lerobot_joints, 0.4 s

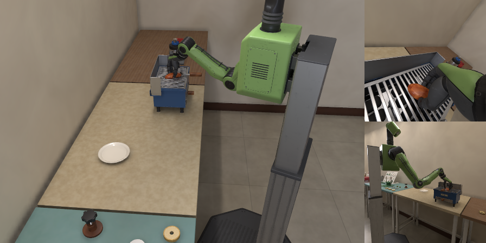R joints 26 18 96 -89 36, 600 -311 174, 6 8 -100, 79 -61 0, 30, tips 15 25 124, 24 70 125, 6 70 125, -10 42 59. Torso joints 815. Base. Camera -163 1047 945, 38 -73 -57, -89 -46 -1
{"j1.pos": 26.4, "j2.pos": 17.9, "j3.pos": 95.6, "j4.pos": -88.9, "j5.pos": 36.3, "grip.pos": 31, "thumb_x.pos": 15.4, "thumb_y.pos": 25.3, "thumb_z.pos": 123.8, "index_x.pos": 23.6, "index_y.pos": 69.9, "index_z.pos": 125.4, "middle_x.pos": 5.9, "middle_y.pos": 70.1, "middle_z.pos": 125.1, "ring_x.pos": -10.2, "ring_y.pos": 41.9, "ring_z.pos": 58.9, "t1.pos": 815.3, "forward.pos": 0.0, "left.pos": 0.0, "turn_left.pos": 0.0}

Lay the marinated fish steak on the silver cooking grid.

{"j1.pos": 26.4, "j2.pos": 17.8, "j3.pos": 95.6, "j4.pos": -89.0, "j5.pos": 36.3, "grip.pos": 61, "thumb_x.pos": 15.2, "thumb_y.pos": 9.8, "thumb_z.pos": 124.2, "index_x.pos": 23.7, "index_y.pos": 83.6, "index_z.pos": 125.6, "middle_x.pos": 6.0, "middle_y.pos": 83.3, "middle_z.pos": 125.3, "ring_x.pos": -10.1, "ring_y.pos": 40.2, "ring_z.pos": 65.7, "t1.pos": 815.3, "forward.pos": 0.0, "left.pos": 0.0, "turn_left.pos": 0.0}
